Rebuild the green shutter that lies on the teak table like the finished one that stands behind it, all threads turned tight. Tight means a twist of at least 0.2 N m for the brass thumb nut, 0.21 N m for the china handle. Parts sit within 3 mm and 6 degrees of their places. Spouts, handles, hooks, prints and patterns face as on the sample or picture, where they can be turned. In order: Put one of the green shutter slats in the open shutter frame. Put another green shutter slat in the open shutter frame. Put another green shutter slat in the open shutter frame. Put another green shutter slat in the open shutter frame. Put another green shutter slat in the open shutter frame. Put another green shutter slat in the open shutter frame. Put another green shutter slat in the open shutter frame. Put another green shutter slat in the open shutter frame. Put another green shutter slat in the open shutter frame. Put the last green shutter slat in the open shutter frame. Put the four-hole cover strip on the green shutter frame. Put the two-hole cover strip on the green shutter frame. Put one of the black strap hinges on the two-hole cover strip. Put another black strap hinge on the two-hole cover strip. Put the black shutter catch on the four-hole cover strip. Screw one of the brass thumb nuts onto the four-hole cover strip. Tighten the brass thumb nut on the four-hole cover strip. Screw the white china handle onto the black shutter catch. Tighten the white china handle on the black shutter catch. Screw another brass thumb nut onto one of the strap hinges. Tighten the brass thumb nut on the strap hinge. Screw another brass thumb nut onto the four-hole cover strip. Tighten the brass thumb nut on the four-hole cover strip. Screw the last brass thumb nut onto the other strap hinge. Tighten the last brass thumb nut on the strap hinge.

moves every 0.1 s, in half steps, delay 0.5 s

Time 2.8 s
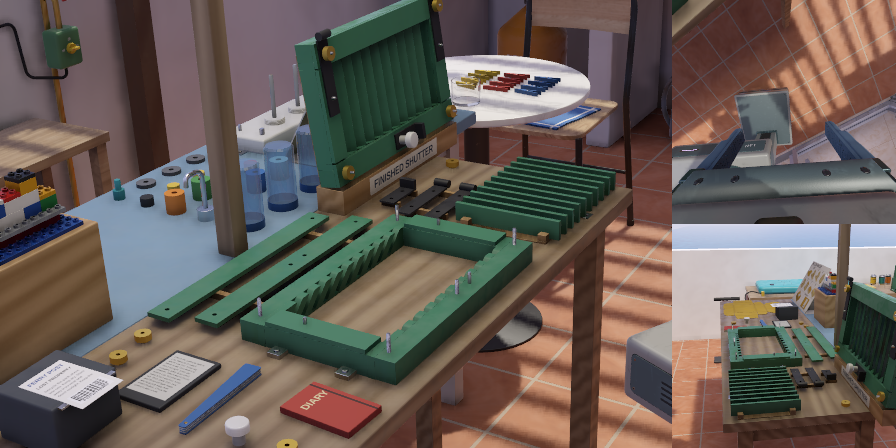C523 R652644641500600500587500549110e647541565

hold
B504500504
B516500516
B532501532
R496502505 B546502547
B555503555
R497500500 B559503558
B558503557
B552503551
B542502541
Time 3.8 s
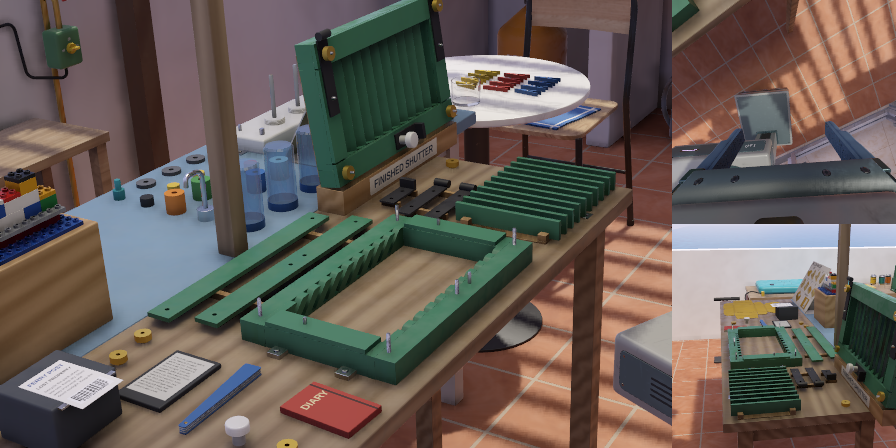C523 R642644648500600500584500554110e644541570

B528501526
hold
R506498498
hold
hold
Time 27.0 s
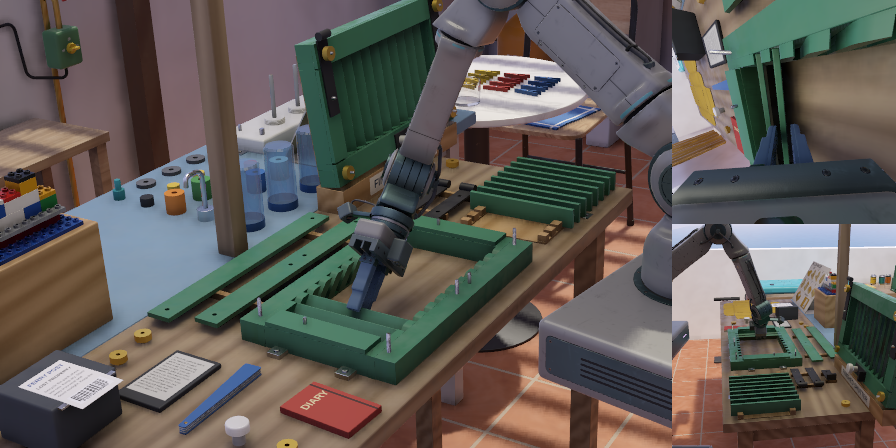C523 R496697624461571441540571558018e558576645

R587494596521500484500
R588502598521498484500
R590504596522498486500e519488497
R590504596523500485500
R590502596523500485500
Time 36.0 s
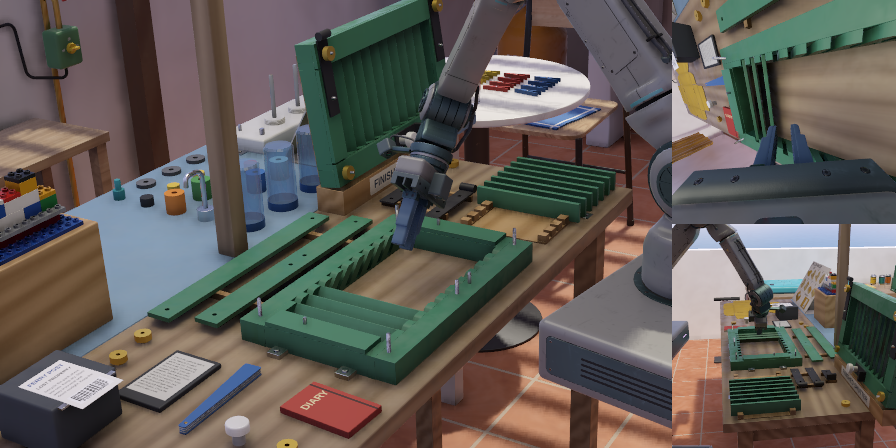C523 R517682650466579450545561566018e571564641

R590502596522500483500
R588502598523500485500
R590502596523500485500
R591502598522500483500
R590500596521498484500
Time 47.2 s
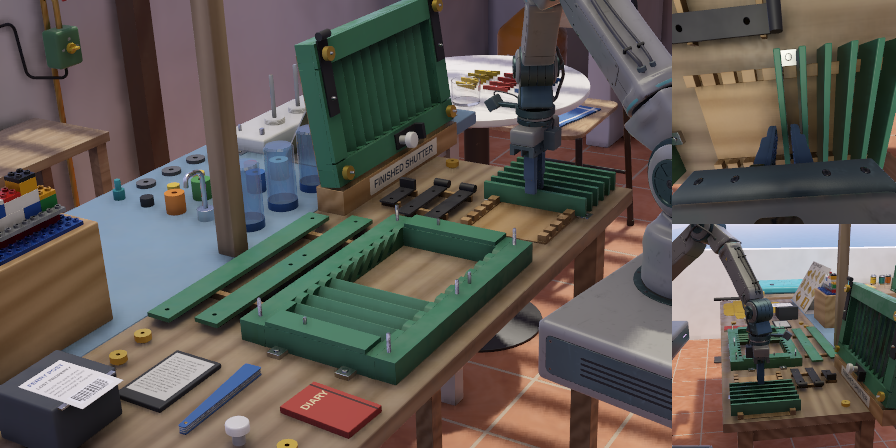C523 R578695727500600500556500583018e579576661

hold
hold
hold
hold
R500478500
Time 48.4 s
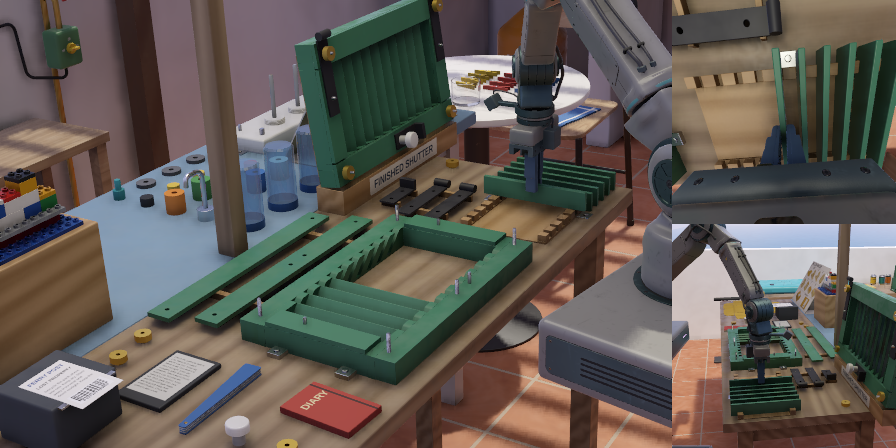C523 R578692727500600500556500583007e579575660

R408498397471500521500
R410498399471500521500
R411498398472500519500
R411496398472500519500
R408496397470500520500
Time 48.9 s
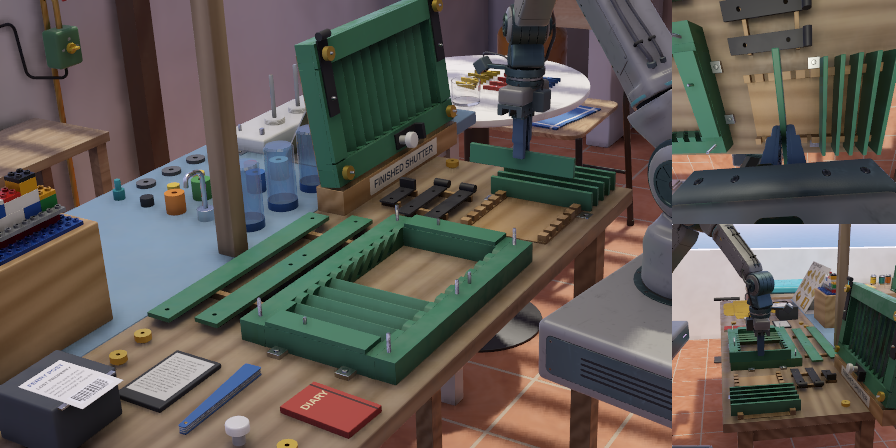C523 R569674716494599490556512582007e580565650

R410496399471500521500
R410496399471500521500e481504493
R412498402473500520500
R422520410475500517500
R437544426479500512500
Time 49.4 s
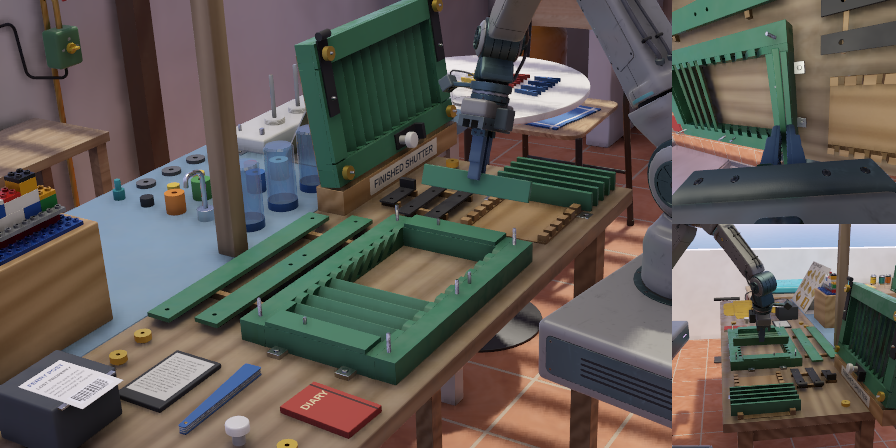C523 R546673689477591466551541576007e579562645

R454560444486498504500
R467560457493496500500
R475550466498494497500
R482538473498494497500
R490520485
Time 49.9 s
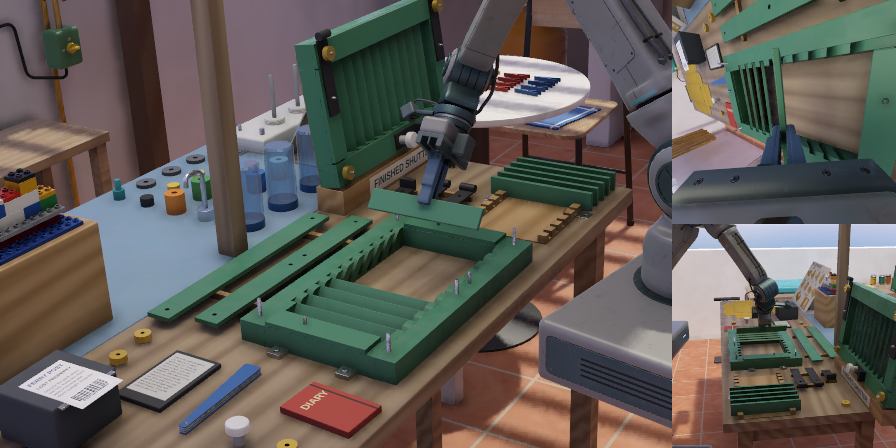C523 R523674663463575445542566562007e574564644

hold
hold
hold
R498506497
R493510493502502499500
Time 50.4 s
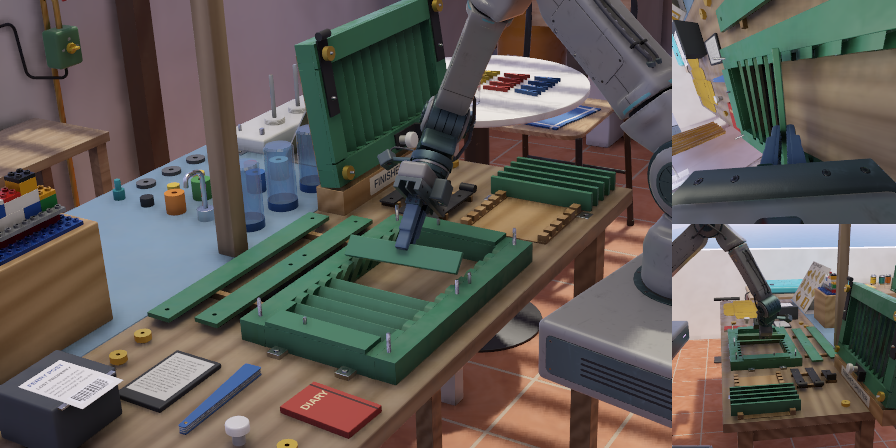C523 R515687652465570438539571558007e566573649

R489512491
R489512491
R492514491501504502500
R494516487502506503500
R492520484503506505500
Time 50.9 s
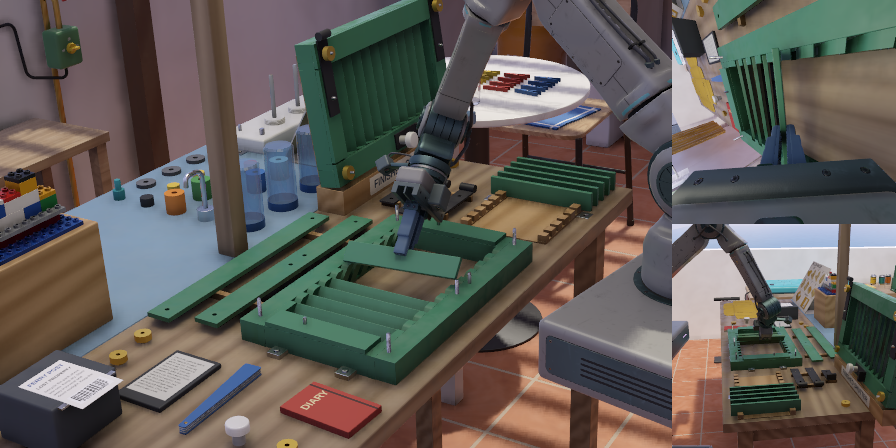C523 R514688651466570438539571558007e565574649

R488524479502504503500
R486526478
R488522482501502502500
R492514488
hold
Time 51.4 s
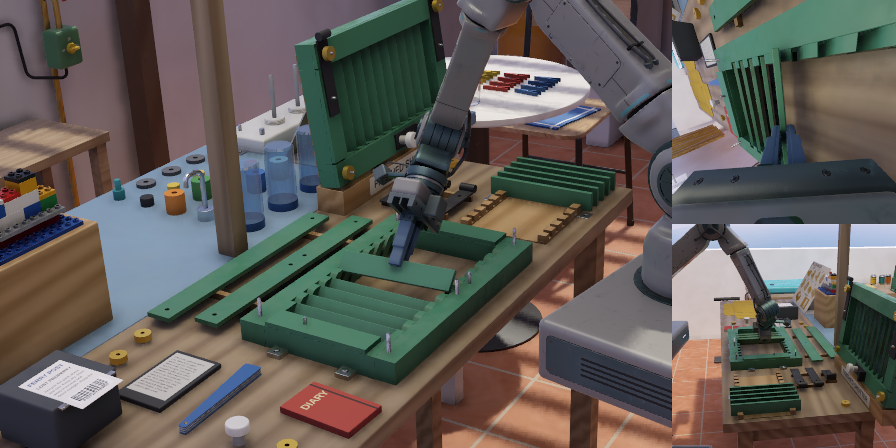C523 R512692648463571440540571558007e564575649

hold
hold
R501498502500500500511
hold
hold
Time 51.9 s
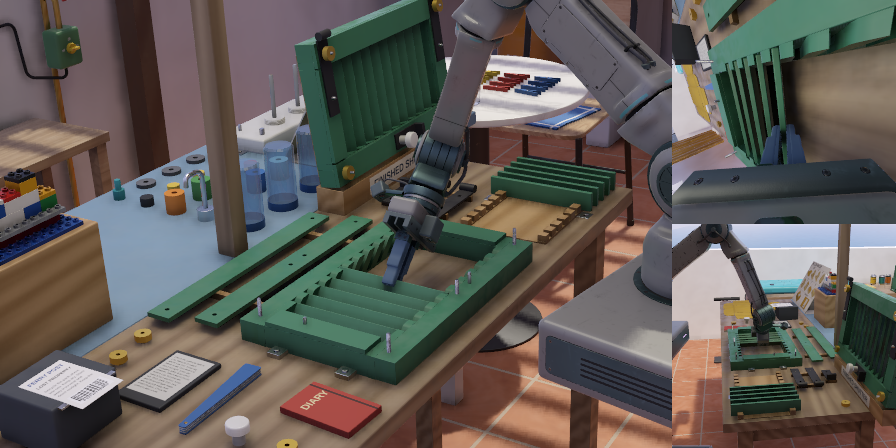C523 R509698643460571442540571558007e562577650

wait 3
R509486511
R516470521
R520450527
R523438531
R541440547507498496500e528460474
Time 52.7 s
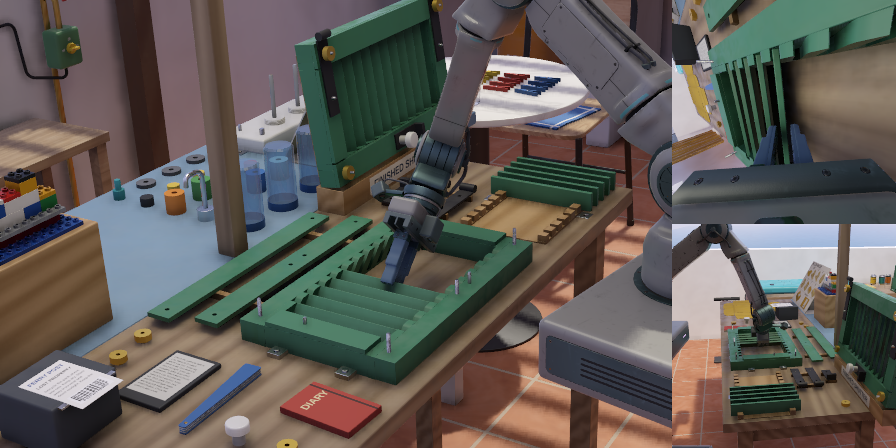C523 R509697644460571442540571558018e562577650

R561454567514498488500
R576476582519500485500
R584494591521500484500
R589502595522500486500
R589504595522500486500
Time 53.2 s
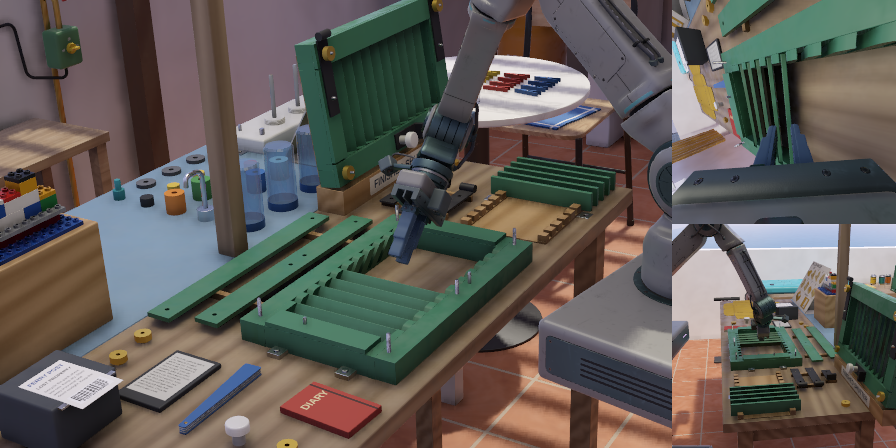C523 R514687650460571442540570559018e567571648

R589504595523500485500
R589502595522500483500e508502509
R587500596522500483500e505506511
R588502593522498483500e507508514
R589502595523500485500e510510519
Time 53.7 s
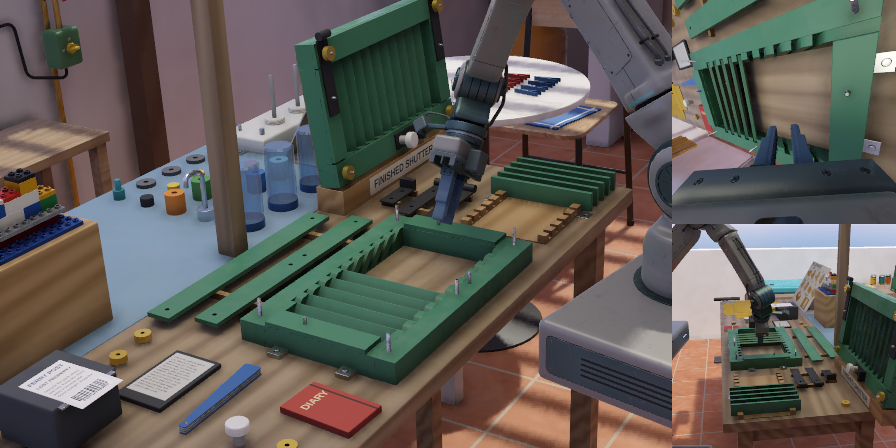C523 R534682672470585456548553570018e574565645

R589502595523500485500
R589500595523500485500
R587500596522500483500
R584500591521500484500
R577500584520500487500
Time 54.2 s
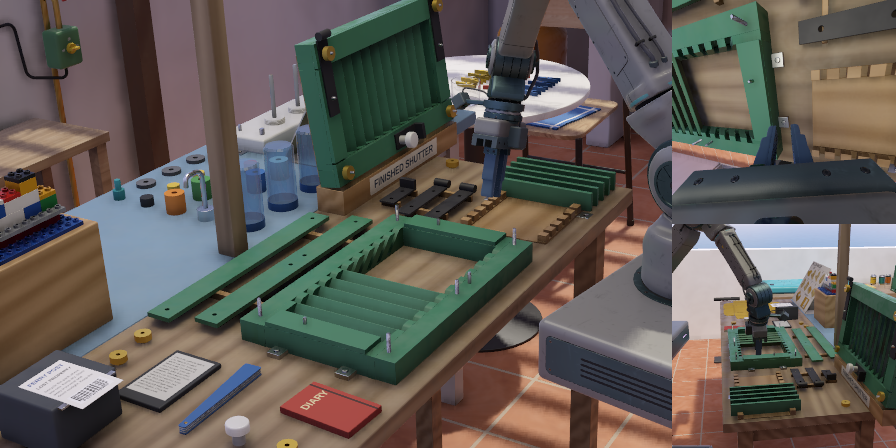C523 R557683697483595474553531579018e577566649

R561500563515500490500
R540498543512500492500
R519500521
hold
hold
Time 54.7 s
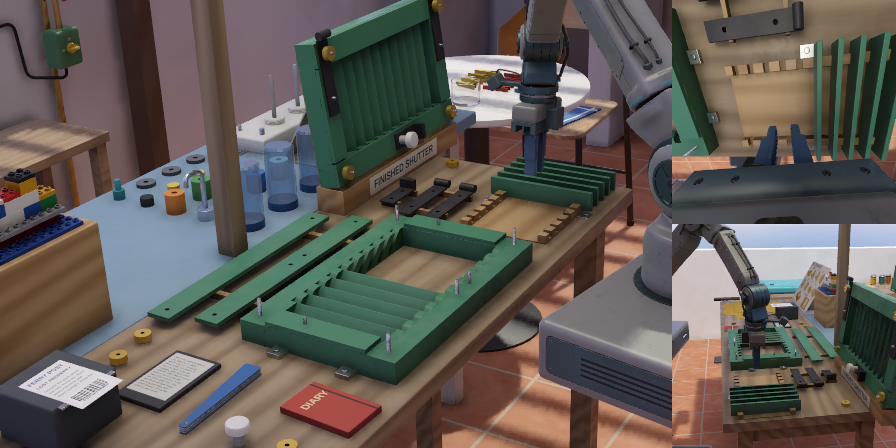C523 R579683722496600493556508583018e581570655

hold
hold
R493516504
R487534509e485522514
R482550512e481532522
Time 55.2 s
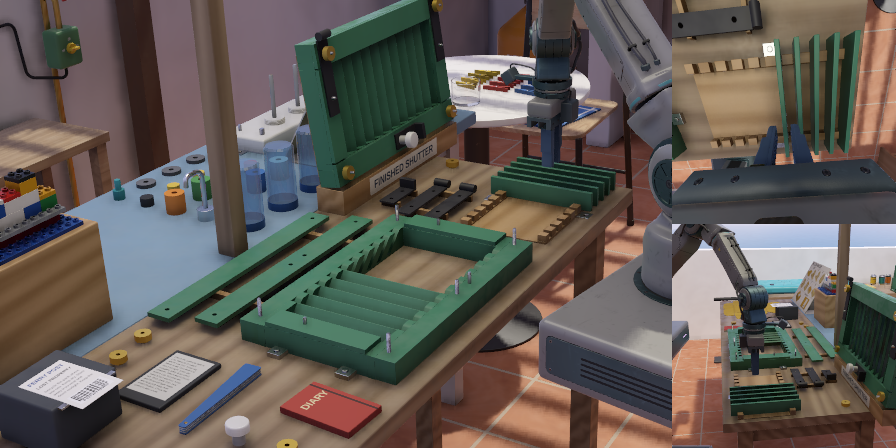C523 R587683730500600499556500583018e582572659

R482554512e484536523
R487548509e492530520
R493536504e495522515
R497518502e497510507
Re499502503
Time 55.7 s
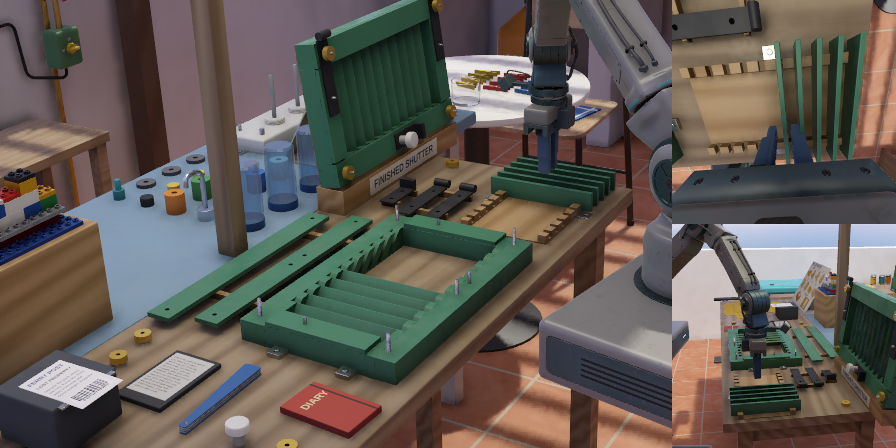C523 R585688731500600499556500583018e581575660

hold
R502500499501500502482
hold
R500500500
hold
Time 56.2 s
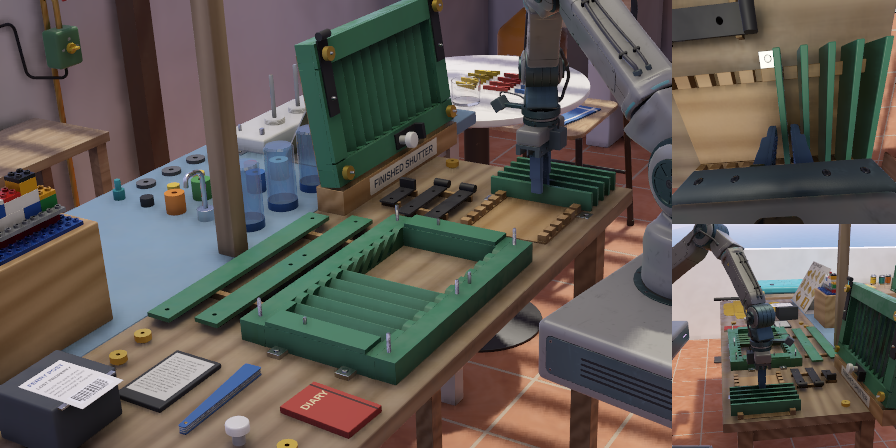C523 R582697732500600499556500583018e579581665

hold
hold
R500478500
R499452498
R490422488495500503500
R476408470488498508500
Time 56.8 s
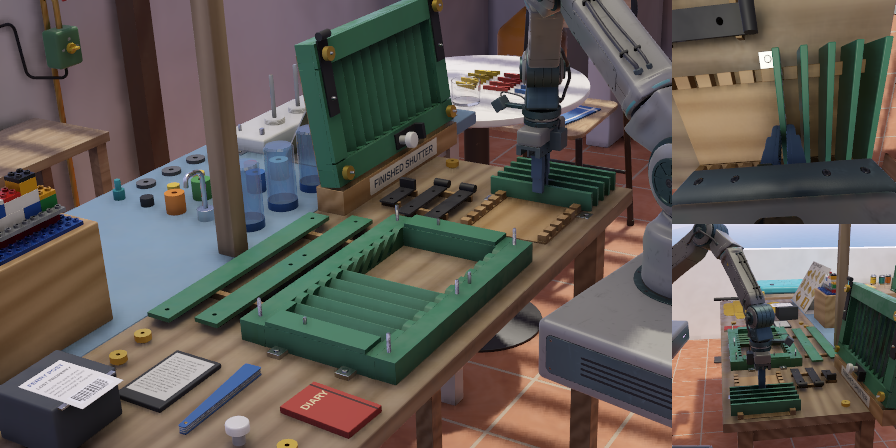C523 R582697732500600500556500583007e579581665

R449428440475500517500e507464467
R423462412463500524500
R407488396457500529500
R405496392455500530500
R407496391454500532500
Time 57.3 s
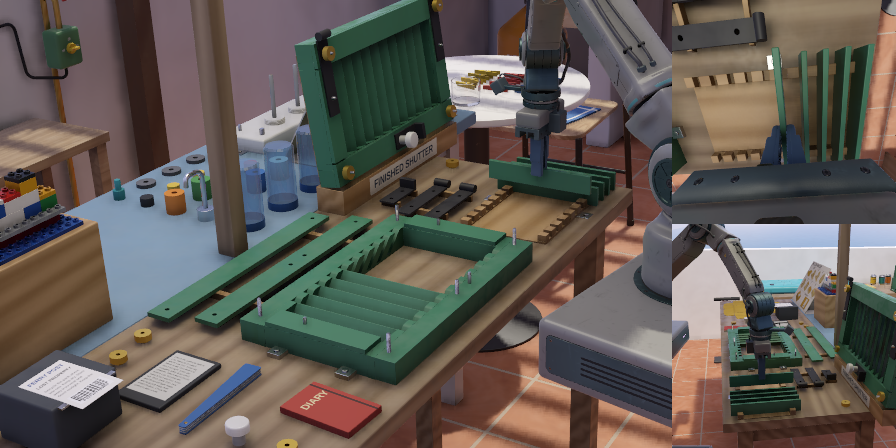C523 R581686731498600498556503583007e580576662

R406498394456500531500
R407500396460500526500e489510505
R407500396467500522500e481506496
R408504397477500515500e476498485
R413508401487500509500e474490474
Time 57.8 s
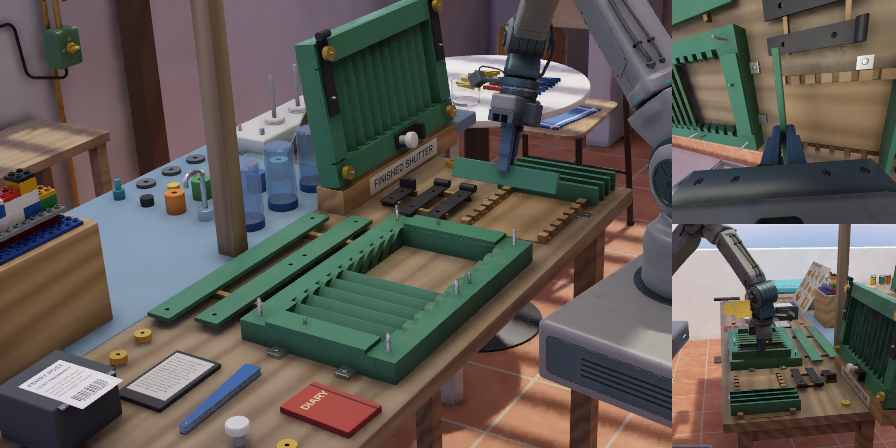C523 R560678707477591466551541576007e582571657

R417514406e469490470
R424522414498498501500e466494470
R440530427499496498500
R454536441498496497500
R467536457497496495500
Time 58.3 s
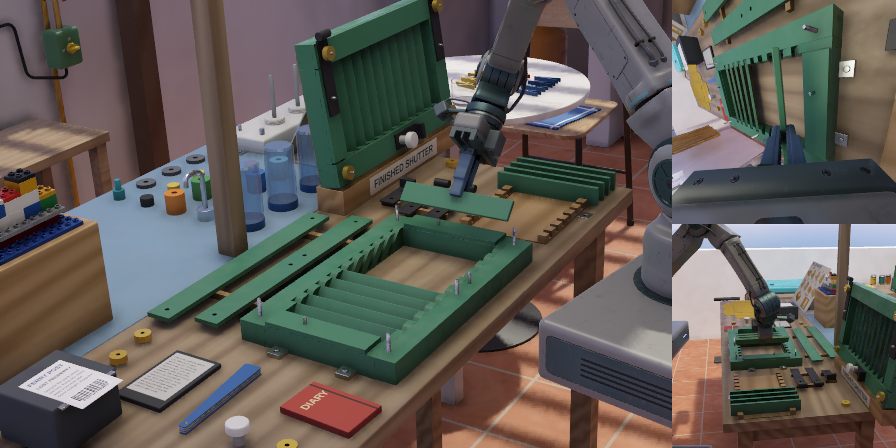C523 R537678680461572442540569560007e579572656

R479532471498496497500
R490520485
hold
hold
hold
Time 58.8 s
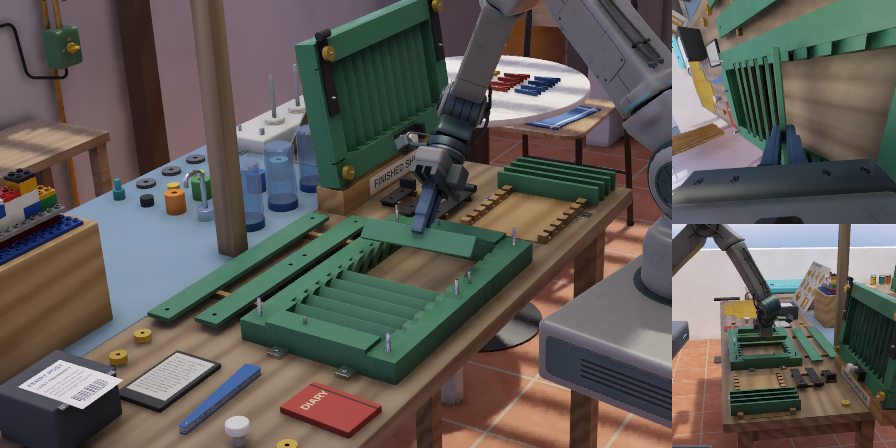C523 R521685661464571439539571559007e570572651

R495504496499500498500
R493508493
R489512491
R490514492
R491514489501504502500
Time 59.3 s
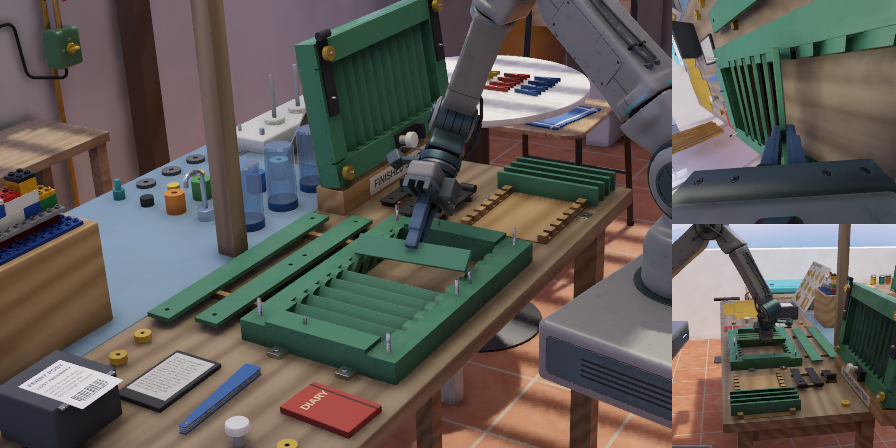C523 R519688658465571438539571559007e567574651

R493514486503506505500
R492518484503506505500
R490524481502504503500
R486526478
R490522481501502502500
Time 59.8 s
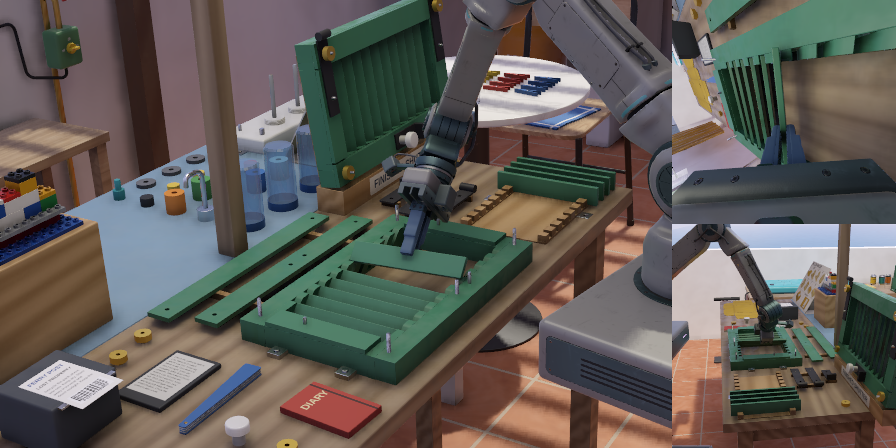C523 R517691656466571438540571558007e566576651

R492512488
R498504497
hold
hold
R500498500500500500511
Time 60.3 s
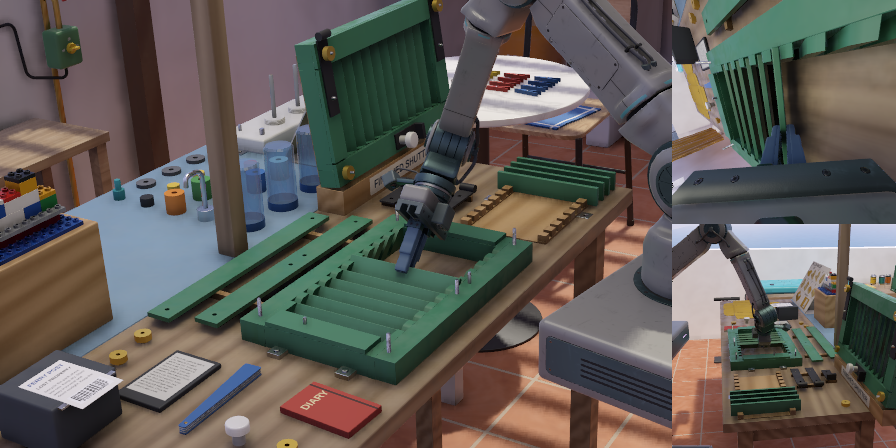C523 R514696651461571441540571558007e565577652

hold
R500500500
hold
hold
hold
R508486512
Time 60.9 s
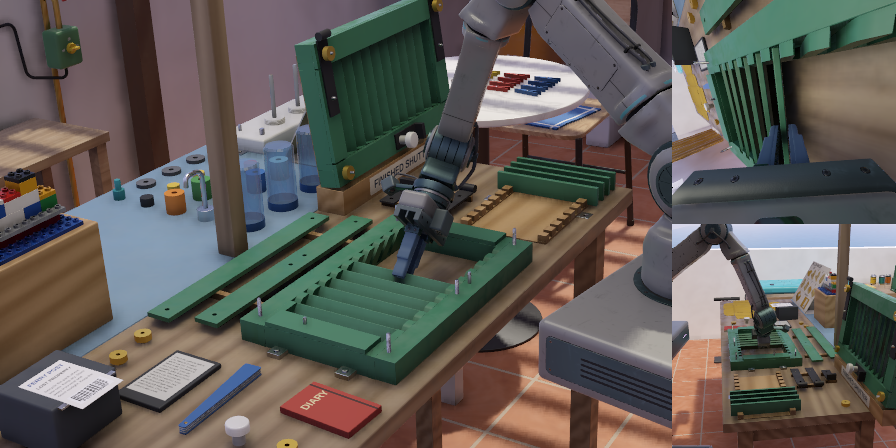C523 R514698650460571441540571558018e564578652

R517470522
R521450529
R523440531502500499500
R540440546507500496500
R560452566513500491500e526464478
R576474582517500486500
R582492588521498484500
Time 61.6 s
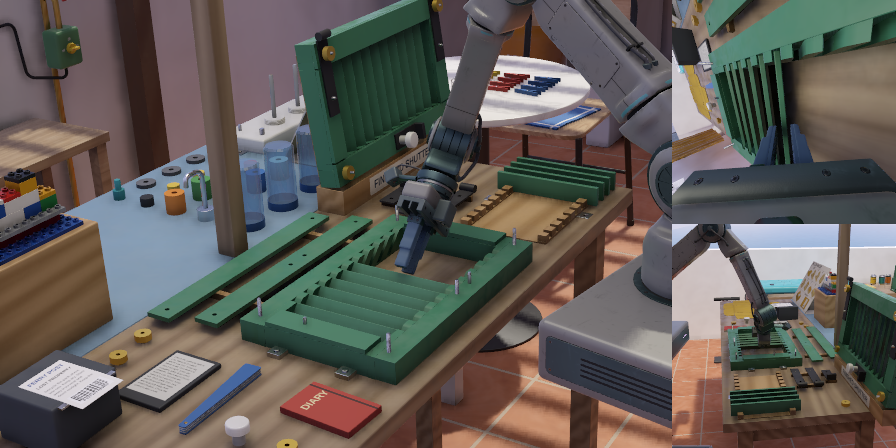C523 R516694653460571441540571558018e566576652

R588504593522500483500
R589504595523500485500
R589502595523500485500
R589502595523500485500
R589502595522500483500e507508514
